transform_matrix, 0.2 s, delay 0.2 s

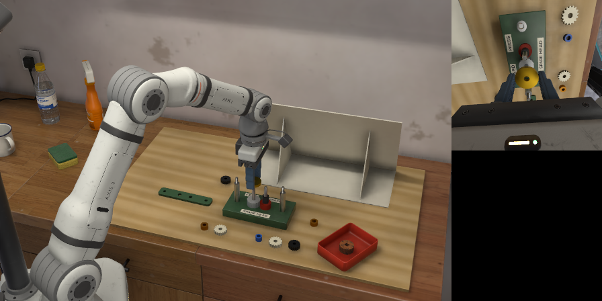R 529 313 122, 0 0 -100, -53 -85 0, 41. Base. Camera 230 -961 1077, 15 82 -55, 98 -19 -2
matrix: 0.849 -0.528 -0.003 0.529 -0.528 -0.849 0.003 0.313 -0.004 -0.001 -1.000 0.122; gripper: 0.041
base: 0.000 0.000 0.000

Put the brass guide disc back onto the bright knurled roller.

matrix: 0.850 -0.527 -0.003 0.530 -0.527 -0.850 0.004 0.313 -0.004 -0.001 -1.000 0.112; gripper: 0.036
